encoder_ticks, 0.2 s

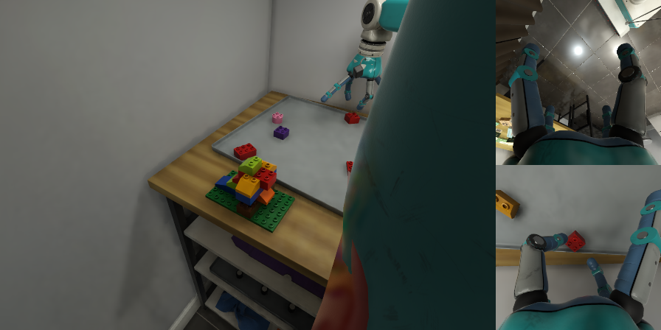R joints -4 58 26 50 53 -84 -2, 205 -780 74, 1 1 -100, 69 -73 0, 46, tips 0 -30 123, 96 0 108, 0 29 123, -96 0 108. L joints -55 49 40 137 -113 93 -88, 99 518 185, 0 0 -100, 0 -100 0, 126, tips 0 73 123, 73 0 123, 0 -73 123, -73 0 123. Torso joints 591. Base. Head -58 40. Camera 120 -72 375, 41 -65 -64, -85 -53 0
2002,2709,2349,2616,2656,1089,2029,46,0,-30,123,96,0,108,0,29,123,-96,0,108,1426,2610,2504,3610,760,3110,1052,126,0,73,123,73,0,123,0,-73,123,-73,0,123,591,0,0,2048,1389,2503

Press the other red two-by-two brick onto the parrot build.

2020,2718,2349,2564,2649,1102,2032,45,0,-30,123,98,0,108,0,29,123,-96,0,109,1425,2610,2504,3610,760,3110,1052,126,0,73,123,73,0,123,0,-73,123,-73,0,123,591,0,0,2048,1389,2502
